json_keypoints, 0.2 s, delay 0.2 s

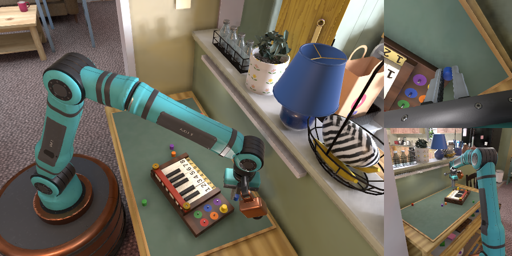R 833 50 60, 0 0 -100, 98 21 0, 16. Camera 805 -502 863, -19 70 -68, 95 31 5
{"arm": {"points": [833.3, 49.8, 180.2, 815.2, 45.8, 60.3, 850.7, 53.4, 60.2]}}

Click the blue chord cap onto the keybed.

{"arm": {"points": [754.5, -5.8, 194.2, 745.3, -9.5, 74.2, 763.8, -1.6, 74.2]}}
